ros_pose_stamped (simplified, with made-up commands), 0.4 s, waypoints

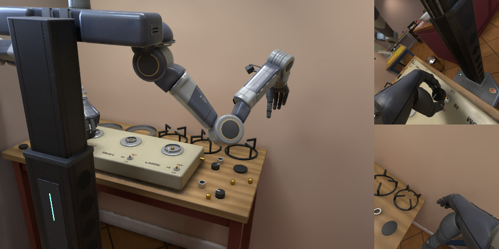R 421 -544 274, 0 0 -100, 100 0 0, 96, tips 15 -12 123, 21 106 124, 4 106 125, -13 107 122, -28 104 102. L 173 145 142, -1 0 -100, 40 92 0, 28, tips 15 -25 124, 24 -69 125, 6 -69 125, -10 -43 56, -22 -42 51. Base. Camera -706 -613 637, 87 32 -37, 36 -93 3
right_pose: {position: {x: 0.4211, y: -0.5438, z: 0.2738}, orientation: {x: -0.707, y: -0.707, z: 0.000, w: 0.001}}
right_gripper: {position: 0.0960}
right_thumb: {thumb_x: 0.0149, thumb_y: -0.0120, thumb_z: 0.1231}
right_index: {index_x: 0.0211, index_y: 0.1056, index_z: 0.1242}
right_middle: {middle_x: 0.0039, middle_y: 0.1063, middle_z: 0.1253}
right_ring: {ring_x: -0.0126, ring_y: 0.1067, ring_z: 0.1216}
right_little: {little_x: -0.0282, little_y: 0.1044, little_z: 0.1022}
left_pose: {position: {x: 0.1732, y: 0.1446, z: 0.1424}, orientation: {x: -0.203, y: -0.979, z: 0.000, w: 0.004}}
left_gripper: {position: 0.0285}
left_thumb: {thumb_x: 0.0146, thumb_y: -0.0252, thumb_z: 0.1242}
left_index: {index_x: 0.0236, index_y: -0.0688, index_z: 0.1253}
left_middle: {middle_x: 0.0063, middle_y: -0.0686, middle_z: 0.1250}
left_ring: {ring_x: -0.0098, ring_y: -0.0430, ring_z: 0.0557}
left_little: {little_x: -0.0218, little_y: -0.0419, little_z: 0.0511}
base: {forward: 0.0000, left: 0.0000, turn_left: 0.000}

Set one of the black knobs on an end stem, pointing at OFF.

right_pose: {position: {x: 0.4212, y: -0.5438, z: 0.2738}, orientation: {x: -0.707, y: -0.707, z: 0.000, w: 0.001}}
left_pose: {position: {x: 0.1731, y: 0.1436, z: 0.1337}, orientation: {x: -0.203, y: -0.979, z: 0.001, w: 0.004}}
left_gripper: {position: 0.0138}
left_thumb: {thumb_x: 0.0157, thumb_y: -0.0412, thumb_z: 0.1202}
left_index: {index_x: 0.0224, index_y: -0.0602, index_z: 0.1233}
left_middle: {middle_x: 0.0062, middle_y: -0.0607, middle_z: 0.1222}
left_ring: {ring_x: -0.0099, ring_y: -0.0433, ring_z: 0.0555}
left_little: {little_x: -0.0215, little_y: -0.0420, little_z: 0.0512}
base: {forward: -0.0002, left: 0.0000, turn_left: 0.000}
